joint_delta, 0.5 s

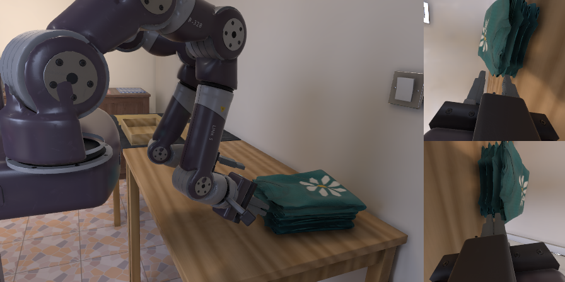R joints -20 47 46 103 7 -76 -89, 469 -65 80, 85 19 -50, 48 12 87, 5. L joints -13 64 25 116 -1 -96 -89, 483 91 104, 92 -22 -31, -31 5 -95, 37. Torso joints 754. Base. Camera 84 -642 437, 38 88 -28, 92 -38 5

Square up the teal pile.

R490511450493507684499495 L513444499561496541490504 B500500500
